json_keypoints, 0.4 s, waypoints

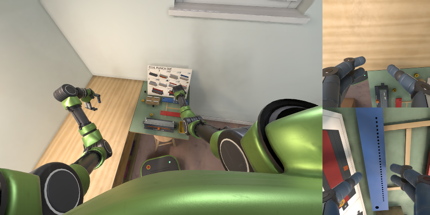R 667 -281 61, 0 0 -100, -93 36 0, 52, tips 0 -35 146, 12 34 146, -12 34 147. L 591 357 287, 0 0 -100, 87 -50 0, 40, tips 0 29 145, 12 -28 147, -12 -29 146. Base. Head -12 60. Camera 100 -13 951, 49 -10 -87, -21 -98 0
{"right": {"points": [667.1, -281.5, 181.3, 700.8, -294.1, 61.3, 633.8, -268.4, 61.3], "thumb": [0.0, -34.9, 145.8], "index": [11.5, 33.7, 146.5], "middle": [-11.5, 34.2, 146.5]}, "left": {"points": [590.9, 356.6, 406.7, 617.0, 341.8, 286.7, 564.8, 371.9, 286.8], "thumb": [0.0, 29.0, 145.2], "index": [11.5, -28.1, 146.8], "middle": [-11.5, -28.5, 146.5]}, "base": [0.0, 0.0, 0.000], "head": [-0.211, 1.048]}

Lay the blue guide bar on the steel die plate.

{"right": {"points": [669.0, -282.1, 146.3, 705.3, -295.5, 26.3, 633.0, -268.4, 26.3], "thumb": [0.0, -37.9, 145.8], "index": [11.5, 36.7, 146.5], "middle": [-11.5, 37.2, 146.5]}, "left": {"points": [591.2, 356.6, 406.7, 617.2, 341.8, 286.6, 565.2, 371.8, 286.7], "index": [11.5, -28.1, 146.7], "middle": [-11.5, -28.3, 146.4]}, "base": [0.0, 0.1, 0.000]}
